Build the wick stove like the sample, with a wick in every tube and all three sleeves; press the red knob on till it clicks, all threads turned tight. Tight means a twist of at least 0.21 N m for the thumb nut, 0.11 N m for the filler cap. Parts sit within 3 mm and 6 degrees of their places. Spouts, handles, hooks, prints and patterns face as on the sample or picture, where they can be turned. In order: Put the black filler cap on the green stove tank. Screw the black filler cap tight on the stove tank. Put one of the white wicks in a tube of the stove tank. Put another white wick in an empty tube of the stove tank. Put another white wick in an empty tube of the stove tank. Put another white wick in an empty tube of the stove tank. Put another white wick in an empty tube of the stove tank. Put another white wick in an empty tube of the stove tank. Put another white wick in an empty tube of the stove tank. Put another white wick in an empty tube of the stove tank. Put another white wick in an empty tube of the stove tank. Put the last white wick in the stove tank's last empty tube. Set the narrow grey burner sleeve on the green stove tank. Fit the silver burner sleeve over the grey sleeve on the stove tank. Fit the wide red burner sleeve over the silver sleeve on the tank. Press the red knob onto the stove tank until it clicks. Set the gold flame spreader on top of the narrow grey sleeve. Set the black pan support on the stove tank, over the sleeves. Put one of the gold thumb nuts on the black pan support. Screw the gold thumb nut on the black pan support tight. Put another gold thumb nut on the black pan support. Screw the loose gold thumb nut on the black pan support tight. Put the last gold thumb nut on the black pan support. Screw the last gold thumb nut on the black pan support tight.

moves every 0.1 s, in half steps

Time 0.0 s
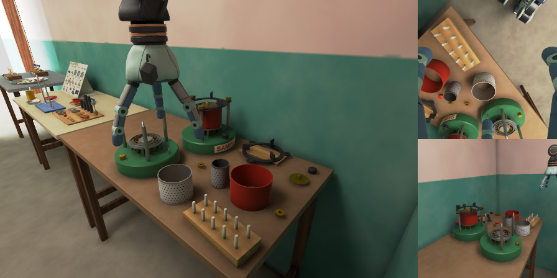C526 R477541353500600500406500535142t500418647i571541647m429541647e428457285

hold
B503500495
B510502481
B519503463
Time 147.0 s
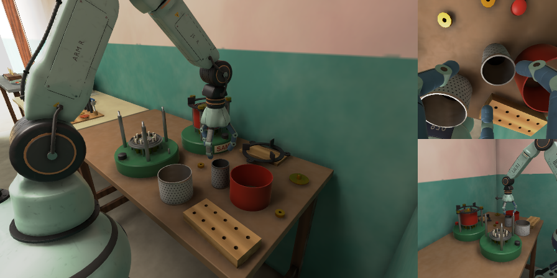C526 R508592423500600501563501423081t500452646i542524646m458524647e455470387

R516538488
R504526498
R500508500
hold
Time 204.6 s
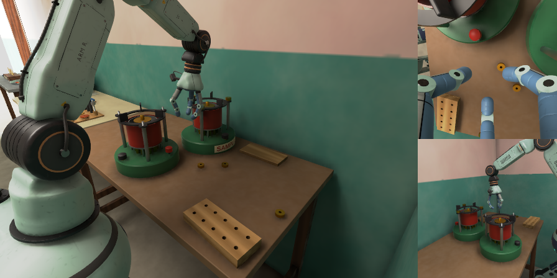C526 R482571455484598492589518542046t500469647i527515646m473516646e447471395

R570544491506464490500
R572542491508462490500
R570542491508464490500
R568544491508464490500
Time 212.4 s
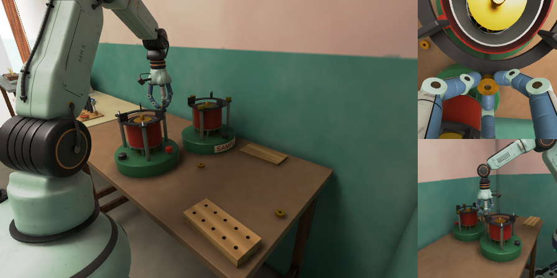C526 R452569481501600500462500593021t500482646i516509646m484510645e435472403

R500502502502604500500
R500502502500606502500
R500502502500604502500i483496492
R502502502500604500500
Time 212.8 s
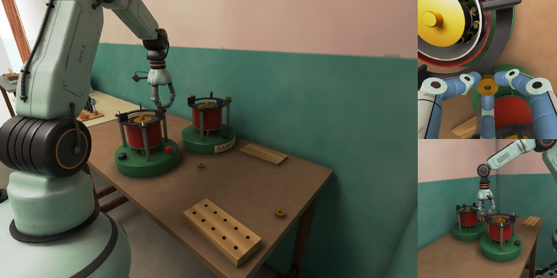C526 R452569481500600500538500593021t500482646i516509646m484510645e435472403

R502502502500604500500
R502502502500604500500
R502502500500604500500
R502502500500604500500
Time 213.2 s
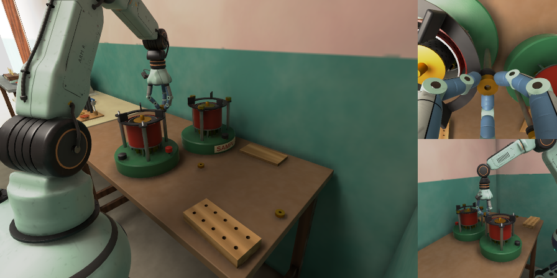C526 R452570481500600500595500531021t500482646i516509645m484510645e435472403

R502502500500606500500
R502502500500604500500
R502502500500602500500
R502500498500604500500
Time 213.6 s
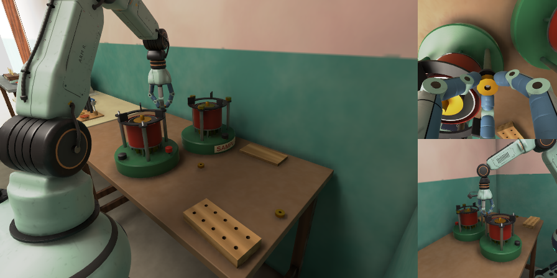C526 R452570482500600500589500455021t500482646i516509645m484510645e435473403

R500500498500602500500
R500502498500602500500
R500502498500604500500
R500500498500604500500
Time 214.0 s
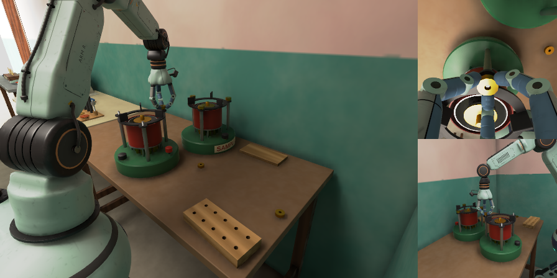C526 R453570482500600501533501406021t500482646i516509645m484510645e435472403

R500500498500596500500
R498502498500562500500
hold
hold
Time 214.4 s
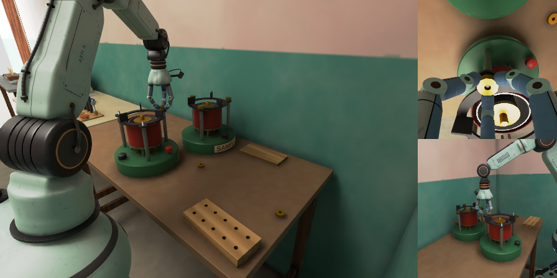C526 R453570481500600501496501400021t500482646i516509645m484510645e435472403

hold
Rt500506498i491498497m508495497
R498500498500490500500t500499500i499500500m501500500
R498500500500452500500t500498500i502501500m498501500
R498502500500410500500t500497500i503502500m497502500
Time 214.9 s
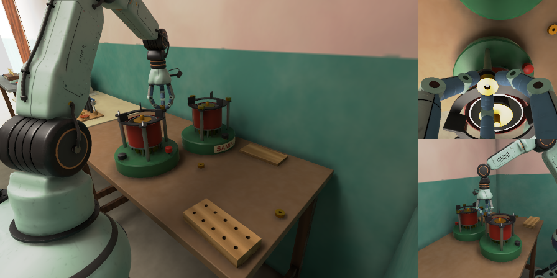C526 R453570481500600501520501402025t500480646i518510646m482511646e435472403

R498502500500390500500
R500500500500388500500m499501500
R500500500500388500500m501500500
R500500500500388500500t500499500
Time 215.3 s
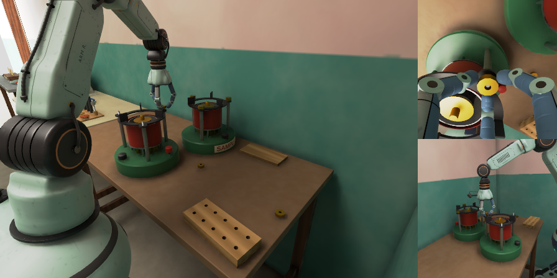C526 R452570481500600501587500450028t500478646i519511646m481512646e435472403

R500500500500390500500t500498500i501500500m499500500
R500500500500390500500i501501500
R500500500500388500500
R500500500500388500500t500499500i501501500
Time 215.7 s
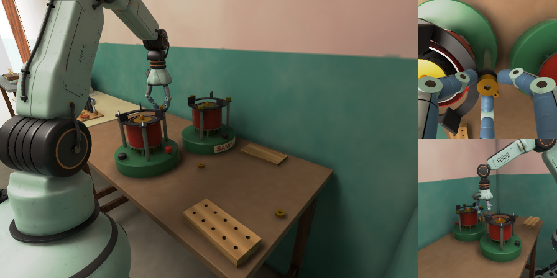C526 R452570481500600501595500530031t500477646i520512646m480512646e435472403

R500500500500388500500m499500501
R502500500500388500500
R502500500500388498500
R500500500500390498500
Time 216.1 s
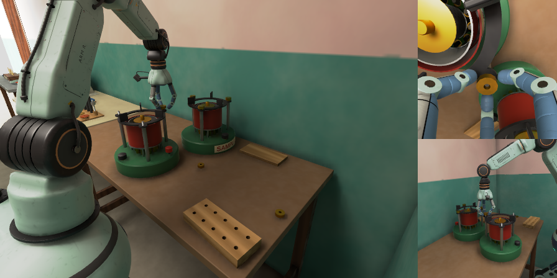C526 R453570481501600501541499591032t500476646i521512646m479512647e435472403

R498500500500388500500
R500500500500390500500
R500500500500390500500
R500500500500388500500
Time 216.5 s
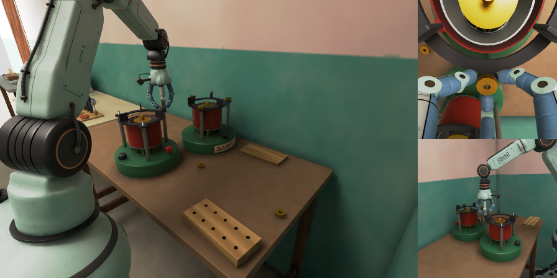C526 R452570481500600501461499592032t500476646i521512646m479512647e435472403

R500500500500388500500
R500500500500388498500
R500500500500388498500
R500500500500388500500
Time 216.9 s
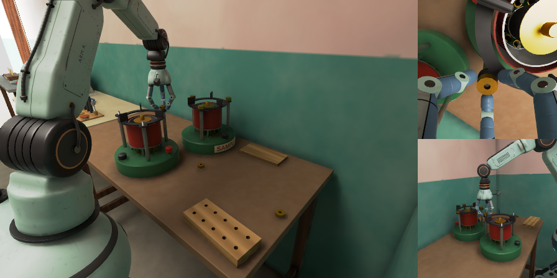C526 R452570481500600501405500532032t500476646i521512646m479512647e435472403

R500500500498388500500
R500500500500388498500
R500500500500390500500
R500500500500390500500
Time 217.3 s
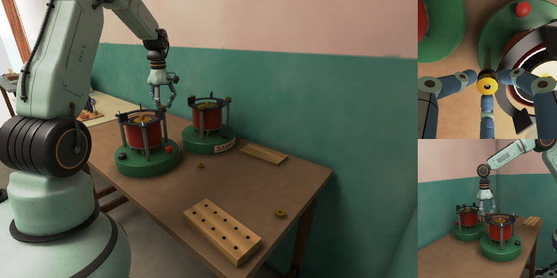C526 R452570481500600500412500452032t500476646i521512646m479512647e435472403

R500500500500388500500
R500500500500396500500
R500500500500436500500
hold
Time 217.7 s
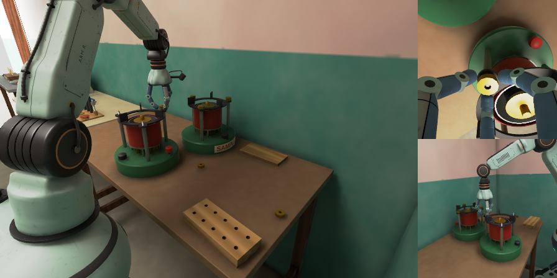C526 R452570481500600500455500411032t500476646i521512646m479512647e435473403

R500500500500496500500
hold
hold
Rt500504501i497498501m505498500
R500500500500502500500
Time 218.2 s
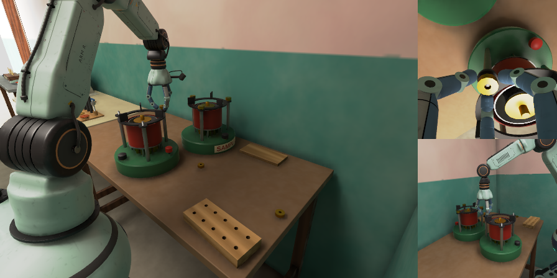C526 R452570481500600500456500410031t500477647i520512646m480512647e435473403

Rt500505500i496498500m504498500
R500500500500508500500t500503499i497498499m503498499
R500500500500546500500t500506497i493495496m508495496
R500500500500588500500t500509496i489493494m512493494
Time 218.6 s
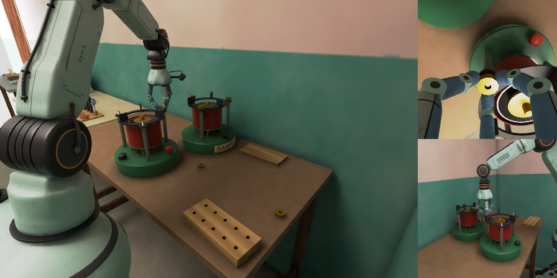C526 R452570481500600500443500418023t500480647i518510646m483510647e435473403

R500500500500608500500t500509496
R500500498500610500500t500510496i487494494m512493494
R500500498500612500500t500511495i485493493m513492493
R500498498500612500500t500513494i484492492m515492492
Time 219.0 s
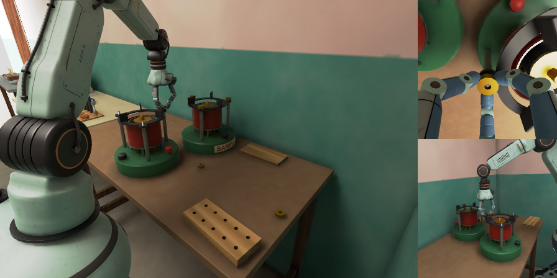C526 R452570481500600501403500474022t500481646i517509646m484509646e435472403

R500498498500614500500
R500500500500612500500
R500498500500610500500
R498498500500612500500
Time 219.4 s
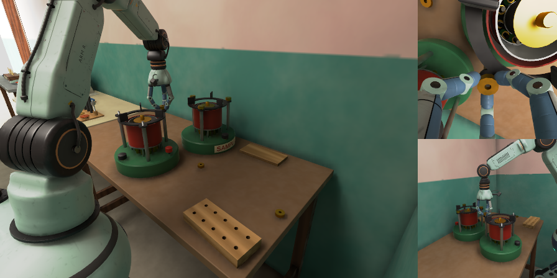C526 R453570481501600501416500555021t500481646i517509646m484509646e435472403

R498500500500612502500
R498498500500612502500
R498498500500612500500
R498500500500612500500
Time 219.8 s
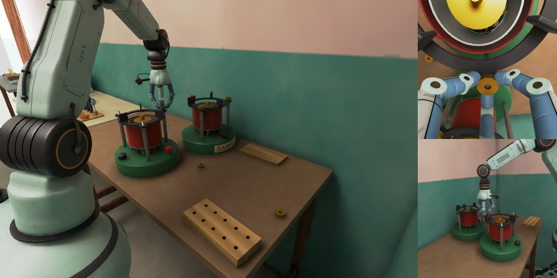C526 R453570481500600500495500600021t500481646i517509646m484508646e435473403

R498498500500614500500
R498498502500614500500
R498500502502612500500
R498498502502612500500
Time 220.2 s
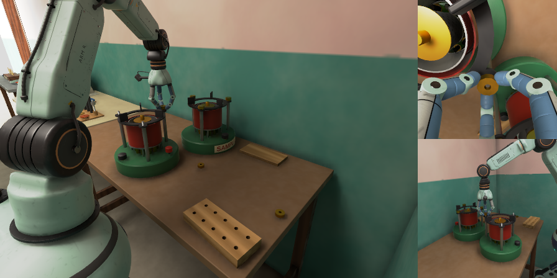C526 R453570481500600500571499571021t500482646i516509646m484508646e435472403

R500498502500612500500
R500500502500612500500
R500498502502612500500
R500498502502612500500
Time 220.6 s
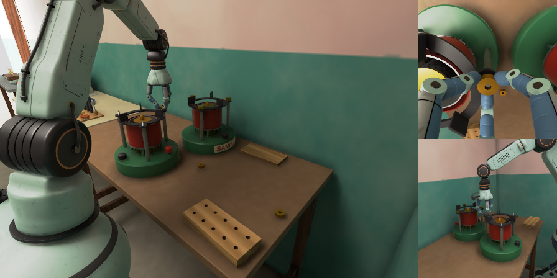C526 R452570481500600500600500495021t500482646i516510646m484509646e435472403

R500500502502612500500
R500498502500612500500
R502498502500612500500
R502500502500612500500
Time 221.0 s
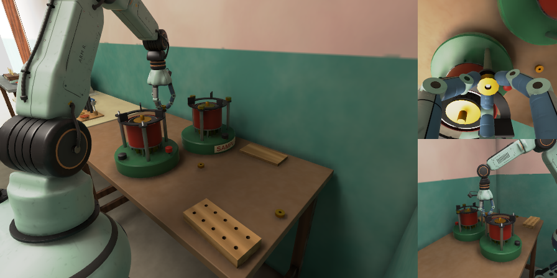C526 R452570481500600500571500429021t500482646i517510646m484509646e435473403

R502498500502612500500
R502498500500604500500
R502498500500566500500
hold
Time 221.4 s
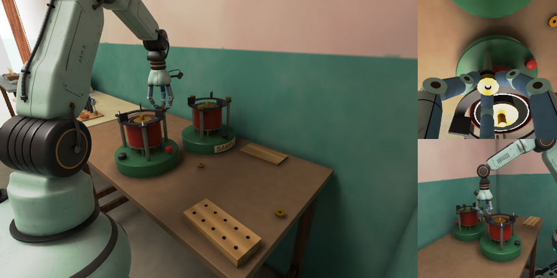C526 R452570481500600500501500400021t500482646i517510646m484509646e435473403

hold
R502498500500500500500t500512495m516493492
hold
Rt500509496i488493494m512495494
R500498500500498500500t500503498i496498498m504498498
R502498500500490500500t500499500i501500500m499500500
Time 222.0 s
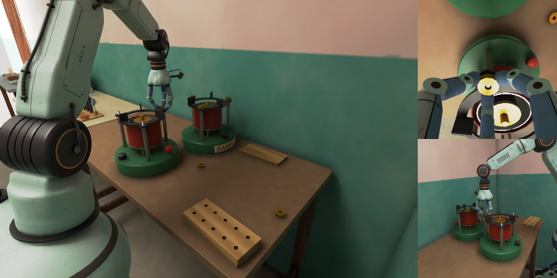C526 R452570481500600501496501400022t500482646i517510646m484509646e435473403

R502500500500450500500t500497500i503501500m497501500
R500500498500410500500t500496500i503501500m497502500
R500500498500392500500
R500500500500390500500
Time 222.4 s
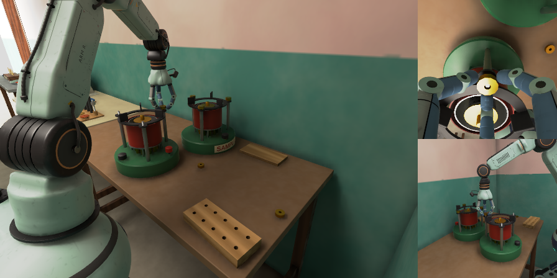C526 R452570481500600500549500413029t500477646i520511646m480511646e435472403

R500500500500388500500t500499500m499501500
R500500500500388500500t500499500m499501500
R500500500500390500500i501501500
R500500500500388500500
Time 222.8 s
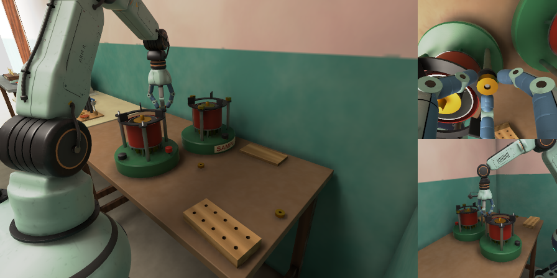C526 R452570481500600500598500478031t500476646i520512646m479512647e435473403

R500500500500388500500t500499500
R500500500500388500500
R500500500500390500500
R500500500500388500500
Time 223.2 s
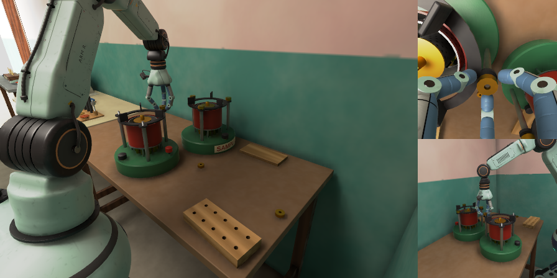C526 R452570481500600500582500558033t500475646i521512646m479512647e435473403

R500500500500388500500
R500500500500388500500
R500500500500388500500
R500500500500390500500
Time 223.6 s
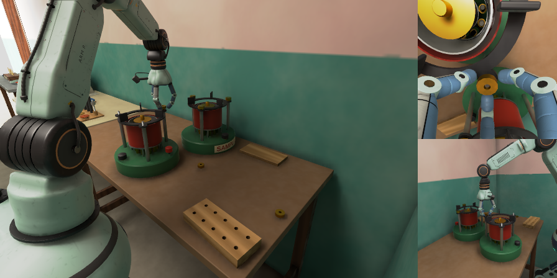C526 R452570481500600501511499599033t500475646i521512646m479512647e435472403

R500500500500388500500
R500500500500388500500
R500500500500388500500
R500500500500390498500
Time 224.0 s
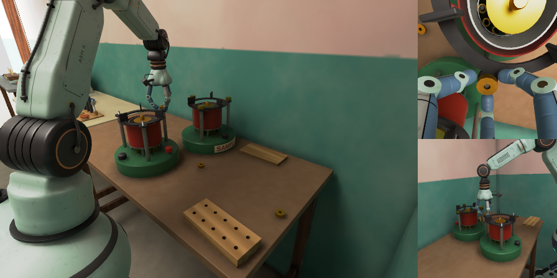C526 R452570481500600501434499575033t500475646i521512646m479512647e435472403

R500500500500390498500
R500500500500388500500
R500500500500386500500
R500500500500390500500
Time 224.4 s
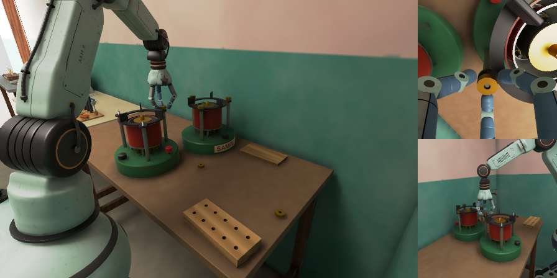C526 R452570481500600501400500502033t500475646i521512646m479512647e435472403

R500500500500388500500
R500500500500388500500
R500500500500388500500
R500500500500396498500
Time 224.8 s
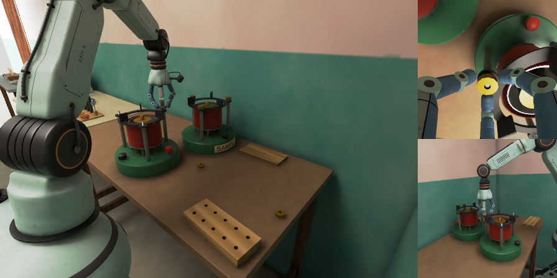C526 R452570481500600500432500427033t500475646i521512646m479512647e435473403

R500500500500436498500
R500500500500476500500
hold
hold
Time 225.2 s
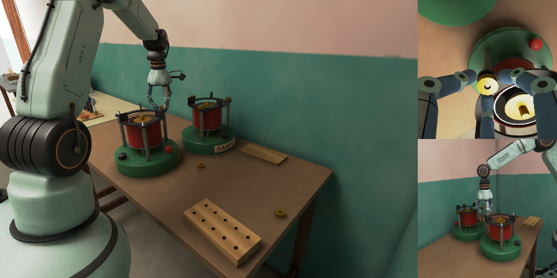C526 R452570481500600500456500410033t500475646i521512646m479512647e435473403

R500500500500502500500t500504500i496498500m504498500
hold
Rt500504500i496498500m504498500
R500500500500508500500t500501500i498499499m502499499
